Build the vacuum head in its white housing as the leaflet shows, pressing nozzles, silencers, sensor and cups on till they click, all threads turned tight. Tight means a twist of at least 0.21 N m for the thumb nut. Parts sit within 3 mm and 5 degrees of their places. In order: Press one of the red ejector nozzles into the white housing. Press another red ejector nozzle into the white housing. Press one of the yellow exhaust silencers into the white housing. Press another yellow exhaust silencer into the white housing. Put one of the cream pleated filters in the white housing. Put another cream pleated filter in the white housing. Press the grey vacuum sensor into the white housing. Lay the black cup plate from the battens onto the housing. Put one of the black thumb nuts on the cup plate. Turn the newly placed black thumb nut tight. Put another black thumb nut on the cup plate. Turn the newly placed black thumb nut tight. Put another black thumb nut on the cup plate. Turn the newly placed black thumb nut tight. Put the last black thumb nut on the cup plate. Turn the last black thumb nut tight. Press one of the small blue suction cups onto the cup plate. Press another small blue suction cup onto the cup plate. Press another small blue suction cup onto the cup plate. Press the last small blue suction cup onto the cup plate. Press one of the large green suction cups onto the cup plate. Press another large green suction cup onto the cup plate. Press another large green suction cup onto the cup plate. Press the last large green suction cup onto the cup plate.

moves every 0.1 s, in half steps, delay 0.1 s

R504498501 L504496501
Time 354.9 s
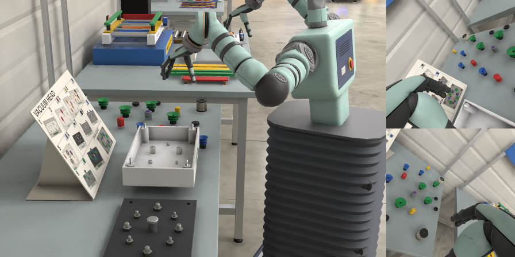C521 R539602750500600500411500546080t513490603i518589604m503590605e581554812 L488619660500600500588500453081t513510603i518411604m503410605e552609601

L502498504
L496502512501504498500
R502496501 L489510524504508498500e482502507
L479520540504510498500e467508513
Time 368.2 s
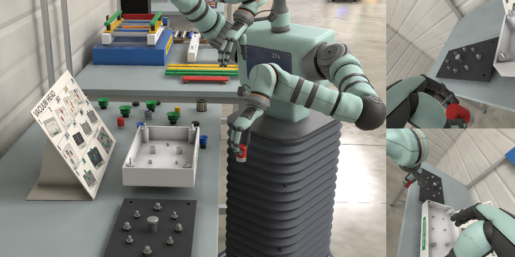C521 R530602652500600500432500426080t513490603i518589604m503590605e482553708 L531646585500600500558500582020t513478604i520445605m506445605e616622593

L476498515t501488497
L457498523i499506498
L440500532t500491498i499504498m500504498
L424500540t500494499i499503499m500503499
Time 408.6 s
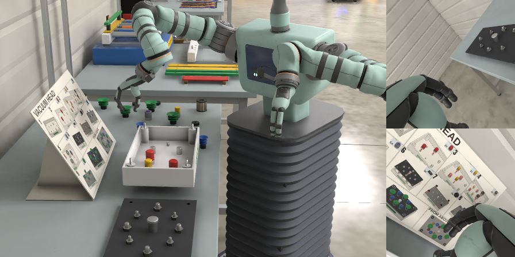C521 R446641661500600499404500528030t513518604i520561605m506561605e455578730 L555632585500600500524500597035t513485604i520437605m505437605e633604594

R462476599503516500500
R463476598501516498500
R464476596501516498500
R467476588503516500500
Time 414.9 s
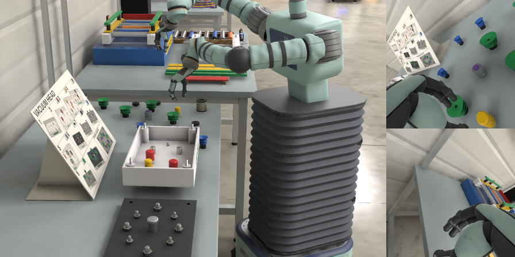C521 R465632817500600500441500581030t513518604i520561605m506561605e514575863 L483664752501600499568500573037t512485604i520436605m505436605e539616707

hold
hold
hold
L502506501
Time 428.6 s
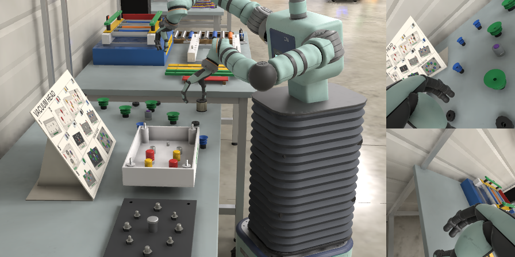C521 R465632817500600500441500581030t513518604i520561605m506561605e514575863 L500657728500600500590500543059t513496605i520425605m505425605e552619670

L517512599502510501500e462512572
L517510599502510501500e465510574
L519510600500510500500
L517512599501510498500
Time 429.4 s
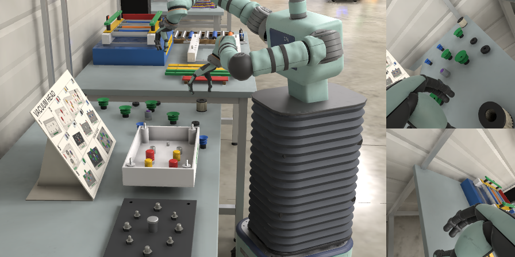C521 R465632817500600500441500581030t513518604i520561605m506561605e514575863 L506663771500600499595500530059t513496605i520425605m505425605e540620704

L508502532
L506500512502502501500
hold
hold
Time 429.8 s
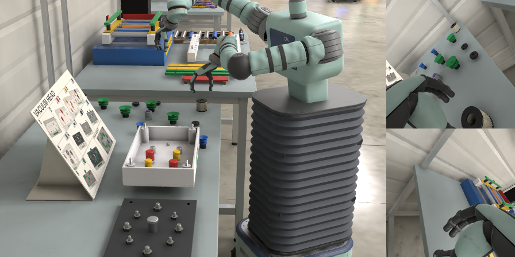C521 R465632817500600500441500581030t513518604i520561605m506561605e514575863 L507664775500600500596500529059t513496605i520425605m505425605e540622708

L503496500
hold
hold
L504496498
L504496495
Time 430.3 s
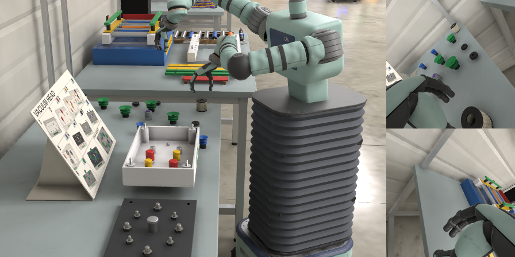C521 R465632817500600500441500581030t513518604i520561605m506561605e514575863 L507664775500600500596500529059t513496605i520425605m505425605e540622708

hold
hold
hold
L503508500
L503524500t500497500i500504500m500503500
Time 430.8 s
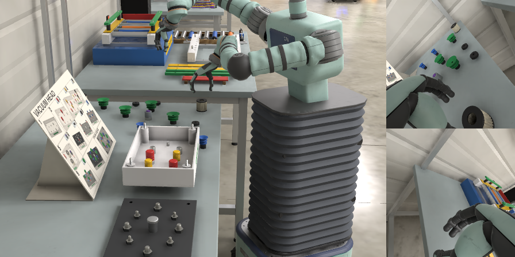C521 R465632817500600500441500581030t513518604i520561605m506561605e514575863 L507664775500600500596500529059t513496605i520425605m505425605e540623708

L503542500t500495500i500506500m500508500
L503556500t500495500i500506500m500505500
L503548500t500495500i500505500m500505500
L501530498t500496500i500504500m500504500
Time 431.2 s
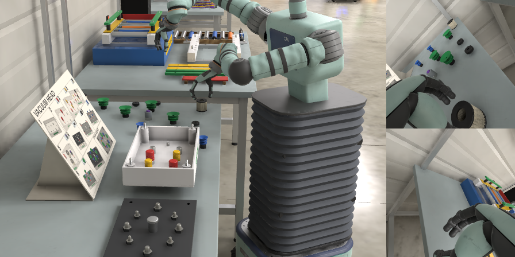C521 R465632817500600500441500581030t513518604i520561605m506561605e514575863 L507675775500600500596500529049t513492605i520431605m505431605e542629708

L503512500t500496500i500503500m500504500
Lm500502500
Lt501483497i499508499m500508498
Lt500498500i500501500m500501500
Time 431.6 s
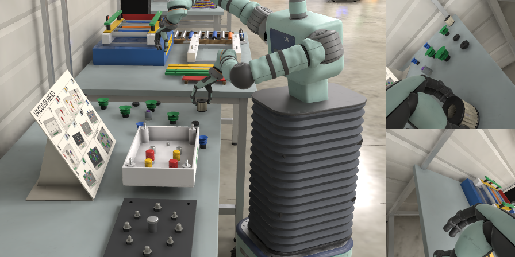C521 R465632817500600500441500581030t513518604i520561605m506561605e514575863 L507678775500600500596500529041t513488605i520434605m505434605e542630708

Lt500488498i500506499m500506498
Lt501481496i499510499m500510498
L502496497t501487498i499507499m500507498
L500494487t501492499i500504500m500504499
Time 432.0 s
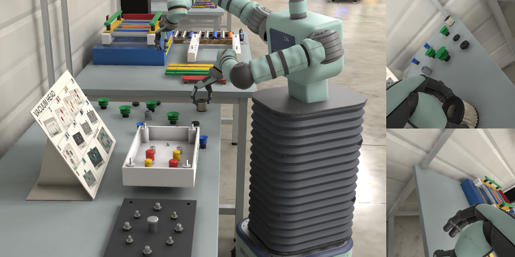C521 R465632817500600500441500581030t513518604i520561605m506561605e514575863 L507678775500600500596500529037t513485604i520436605m506436605e542630708

L500490474t501495500i500502500m500503500
L495482451t500497500i500501500m500502500
L492476428t500498500m500501500
L490470414t500498500i500501500
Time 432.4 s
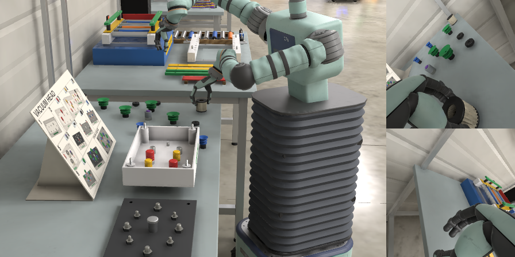C521 R465632817500600500441500581030t513518604i520561605m506561605e514575863 L505675767500600500596500529039t513487605i520436605m506435605e543629698

L489468406t500499500i499500500
L489466403m500501500
L489466403t500499500
L487466402m499500500
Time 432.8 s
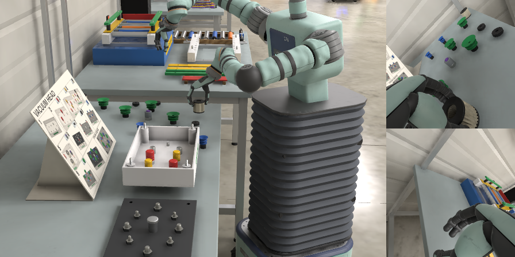C521 R465632817500600500441500581030t513518604i520561605m506561605e514575863 L503669746499600500596500529040t513488605i519435605m506435605e548625679

L488468400t500500499i501500500
L488468400t500499500
L489466403t500496500i500501500m501502500
L489466403t500493499i500503499m501503499
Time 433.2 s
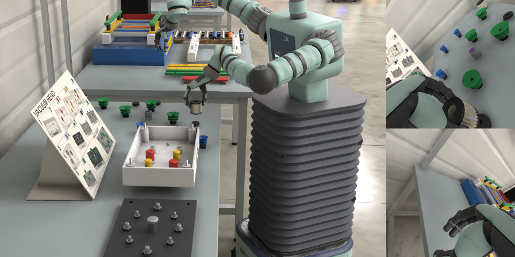C521 R465632817500600500441500581030t513518604i520561605m506561605e514575863 L500662725499600500596500528040t513488604i520435605m505435605e558621663

L487468402
L487468402m500504499
L490466401t500496500m500503500
L490466401t500497500i499502500
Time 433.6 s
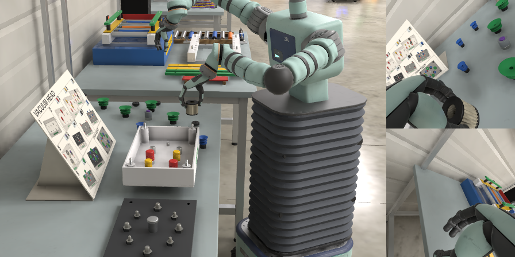C521 R465632817500600500441500581030t513518604i520561605m506561605e514575863 L497656703500600500596500529038t513487604i520436605m506435605e570617651

L487466402
L487466402t500497500
L489468403t500498500i500501500m500502499
L489468403
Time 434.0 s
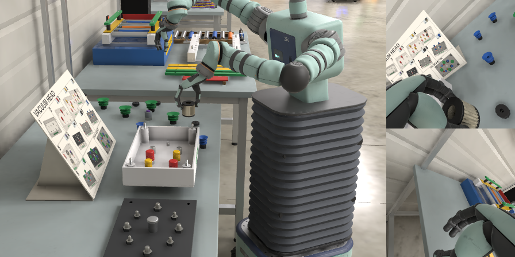C521 R465632817500600500441500581030t513518604i520561605m506561605e514575863 L494649681500600500596500528039t513488604i520436605m506436606e579613645

L489468403m500501500
L487470402500498500500
L487476402
L489490406
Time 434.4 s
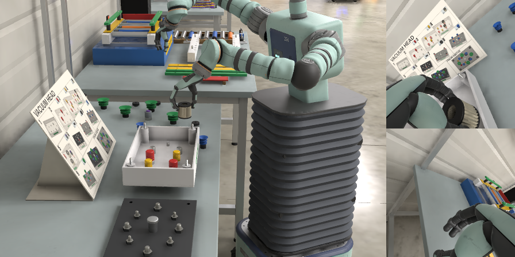C521 R465632817500600500441500581030t513518604i520561605m506561605e514575863 L491643659500600501596500529039t513488605i520436605m506435606e583610643

L490504414
L493518437t500498500
L496528462
L500538480497500500500
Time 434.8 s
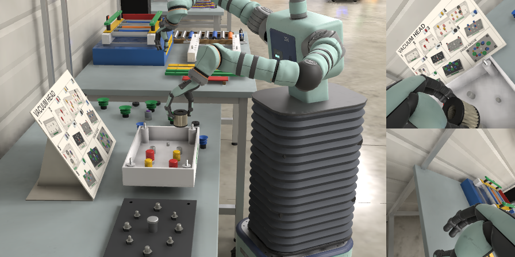C521 R465632817500600500441500581030t513518604i520561605m506561605e514575863 L488645643500600501596500529040t513488605i520436605m506435606e584613643

L502540491
L501536498
L500526503t501498500
L503512502
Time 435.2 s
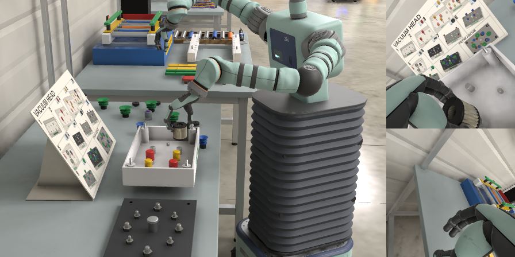C521 R465632817500600500441500581030t513518604i520561605m506561605e514575863 L488654641500600500596500529040t513488605i520436605m506436606e584617643

hold
Lt500498500
L502496501
L502498501
L499506502
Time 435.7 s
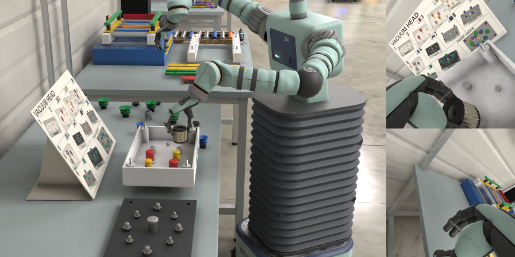C521 R465632817500600500441500581030t513518604i520561605m506561605e514575863 L488655641500600500596500529040t513488605i520436605m506436606e585617643

L499514502
L500518500
L502518501
L502514501
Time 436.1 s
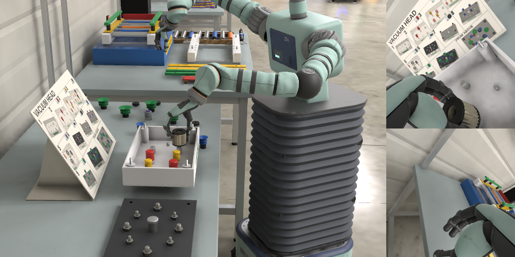C521 R465632817500600500441500581030t513518604i520561605m506561605e514575863 L488659641500600500596500529040t513488605i520436605m506436606e584619643

L502512501
L502510501
L502508501
hold
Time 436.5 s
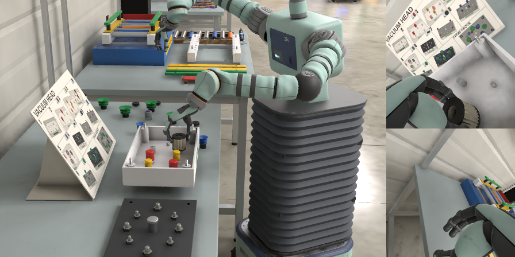C521 R465632817500600500441500581030t513518604i520561605m506561605e514575863 L488662641500600500596500529040t513488605i520436605m506436606e584620644

hold
hold
L504504501
L504510501
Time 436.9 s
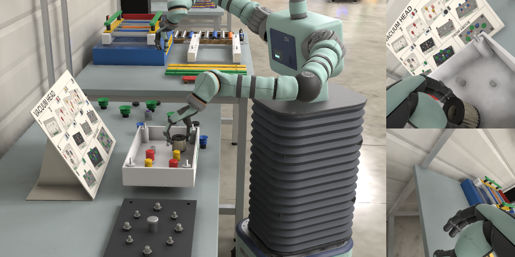C521 R465632817500600500441500581030t513518604i520561605m506561605e514575863 L488663641500600500596500529040t513488605i520436605m506436606e584621644

L502512501
L502510501
L502508501
L502504501
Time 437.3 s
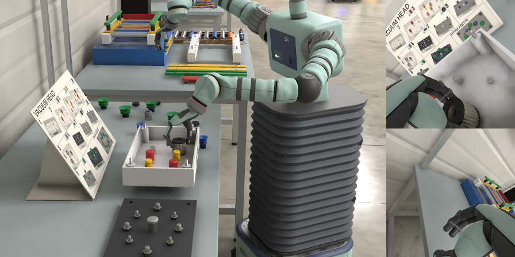C521 R465632817500600500441500581030t513518604i520561605m506561605e514575863 L488666641500600500596500529040t513488605i520436605m506436606e584622644

L502500501
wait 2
Lt500499500
Lt500499500i500499500m500500501
Lt500501500m500499500
Lt500502500i500498500m500498500
Lt500503500i500497500m500497499
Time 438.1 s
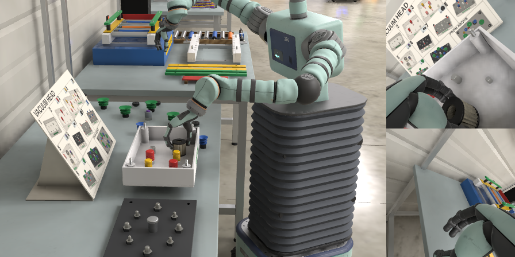C521 R465632817500600500441500581030t513518604i520561605m506561605e514575863 L488667641500600500596500529042t513489605i520435605m506435606e584623644

Lt500504500i500497500m500497500
Lt500504500i500494500m500494500
Lm500495500
hold
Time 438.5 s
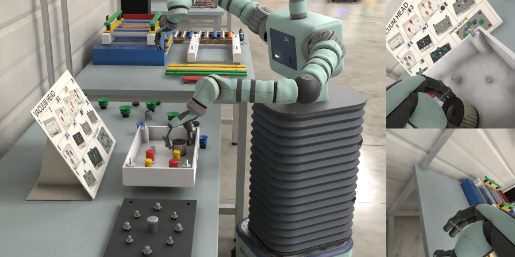C521 R465632817500600500441500581030t513518604i520561605m506561605e514575863 L488667641500600500596500529051t513493605i520429605m506429606e584623644

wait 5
L503498502
hold
hold
L502496501
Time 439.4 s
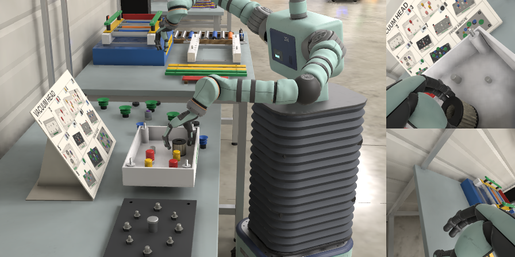C521 R465632817500600500441500581030t513518604i520561605m506561605e514575863 L488667641500600500596500529053t513494605i520428605m506428606e584623644

hold
L502494501
L502486501
L502476501
L506474502
L512474504500498500500
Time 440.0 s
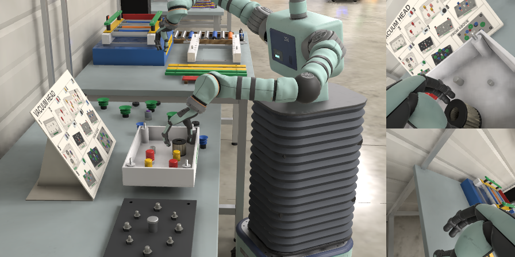C521 R465632817500600500441500581030t513518604i520561605m506561605e514575863 L488663641500600500596500529053t513494605i520428605m506428606e584621644

L527466514500490500500
L543456523500480500500
L556452528500472500500
L563452533501466498500
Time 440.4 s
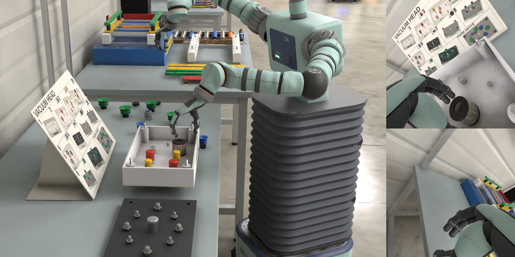C521 R465632817500600500441500581030t513518604i520561605m506561605e514575863 L496655645499600499591501542053t513494605i520428605m506428606e591616640

L564454534501464498500
L563454533501464498500
L564452532501464498500
L563452533501464498500
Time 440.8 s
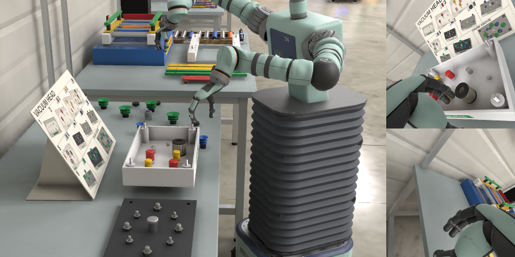C521 R465632817500600500441500581030t513518604i520561605m506561605e514575863 L510645653499600500576501565053t513494605i520428605m506428606e597607638

L563452533501464498500
L563452533501464498500
L558458530501468498500
L550462526500472497500
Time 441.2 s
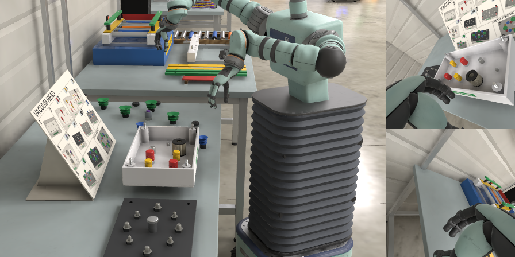C521 R465632817500600500441500581030t513518604i520561605m506561605e514575863 L523636660499600500557500582053t513494605i520428605m506428606e600597638

L537472518500478497500
L521482511501486498500
L511490506
hold
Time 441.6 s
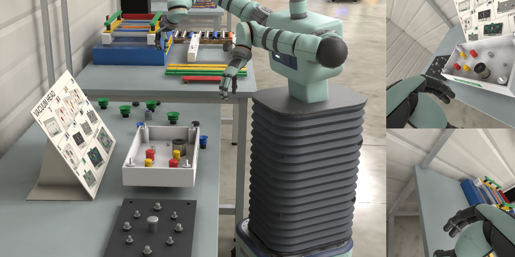C521 R465632817500600500441500581030t513518604i520561605m506561605e514575863 L528632662500600500547500588053t513494605i520428605m506428606e600592639

hold
hold
B505504500
B514512500
L499502494500500500500 B524520500
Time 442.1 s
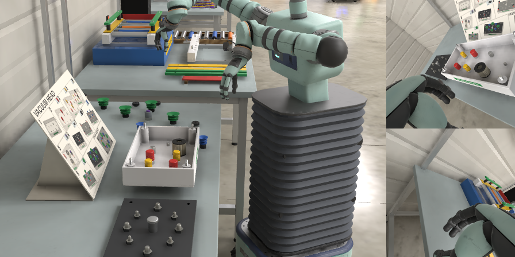C521 R464632816500600499441501581030t513518604i520561605m506561605e512575860 L527631662500600500547500588053t513494605i520428605m506428606e598592636

B533527500
L497504488 B540533500
B545537500
B548539500
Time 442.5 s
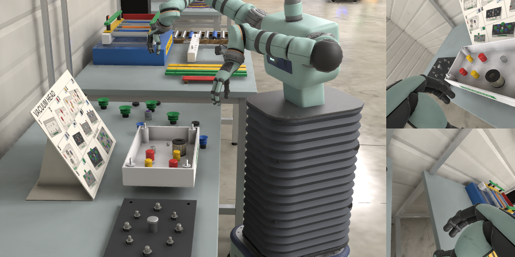C521 R454632797500600500441500581030t513518604i520561605m506561605e502575840 L517632643500600500547500588053t513494605i520428605m506428606e588593617

B548539500
B545537500
B540533500
B534528500
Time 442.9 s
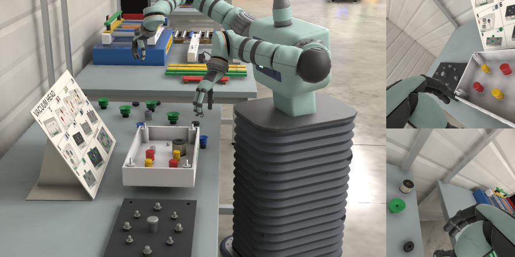C521 R442632774500600500441500581030t513518604i520561605m506561605e490575819 L505633619500600500547500588053t513494605i520428605m506428606e576592594

B526521500
B516513500
hold
hold
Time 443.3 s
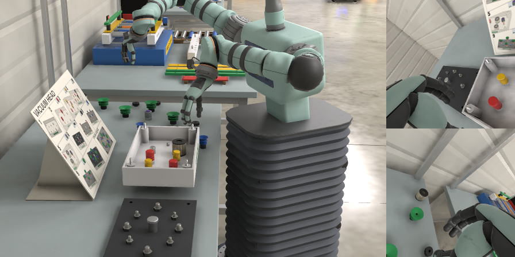C521 R436632763500600500441500581030t513518604i520561605m506561605e486575810 L499633608500600501548499588053t513494605i520428605m506428606e571592586

hold
hold
hold
hold
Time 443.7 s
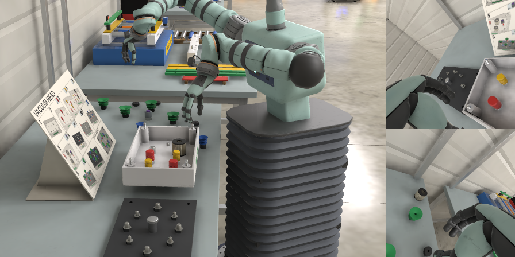C521 R436632764500600499441500581030t513518604i520561605m506561605e485575810 L499632610500600500547500588053t513494605i520428605m506428606e571592586

hold
hold
R502498504t500499500i500501500
R495502506t500493500i500506500m500506500
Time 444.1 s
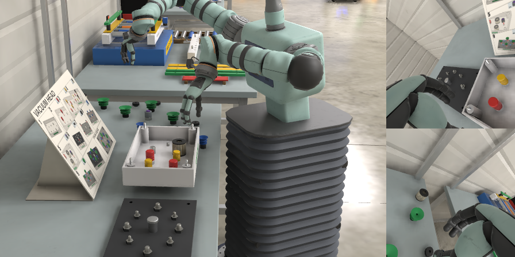C521 R436632764500600500441500581030t513518604i520561605m506561605e485575810 L499632609500600500547500588053t513494605i520428605m506428606e571592586

R481508511500498500500t500488500i500512500m500512500
R463520519500494500500t500487500i500512500m500513500
R445530529500490500500
R434538537499484502500
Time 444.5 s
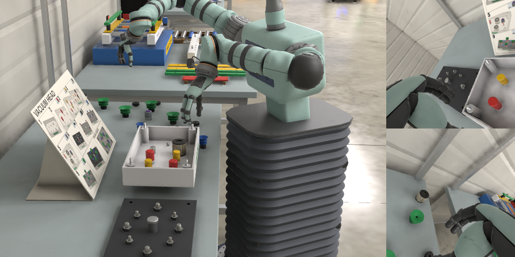C521 R430636767501600500439501579054t513506604i520573606m506573605e484578810 L499632609500600500547500588053t513494605i520428605m506428606e571592586

R427542542500480503500
R423544544500480503500i500501500
R421544543499480502500
R421544543499478502500
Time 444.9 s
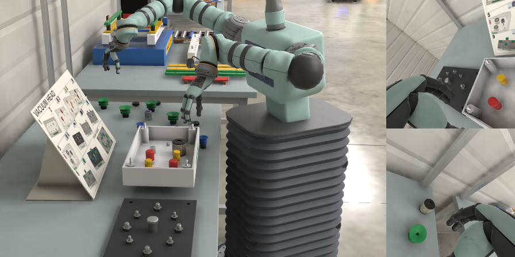C521 R413646776501600500428501570059t513504604i520575606m506575605e482584810 L499632609500600500548500588053t513494605i520428605m506428606e571592586

R421544543499478504500
R423544544499478504500
R424542543500478503500
R430538539500482503500
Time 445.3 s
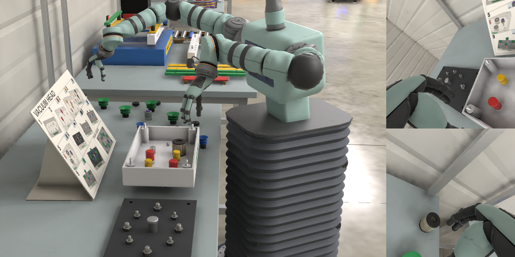C521 R395657785502600500418502557059t513503604i520575606m506575605e477593807 L499632609500600500547500588053t513494605i520428605m506428606e571592586

R439532534499484504500
R459522524499488504500
R476512515500492503500 L503498500
R490502507
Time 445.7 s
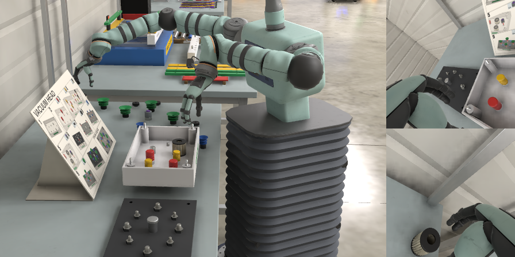C521 R383663791501600499412501548059t513503604i520575606m506575605e473600802 L499632609500600500548500588053t513494605i520428605m506428606e571592586

R499498502
R503496500500500503500
hold
hold
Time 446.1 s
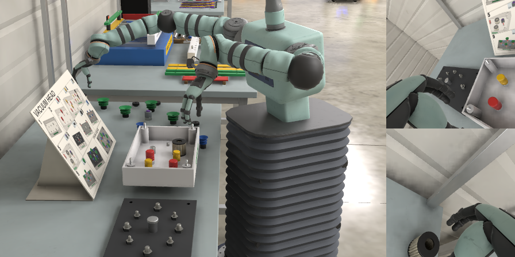C521 R382664792500600500412500547059t513503604i520575606m506575605e473600802 L499632609500600500547500588053t513494605i520428605m506428606e571592586

hold
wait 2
R501494498
hold
hold
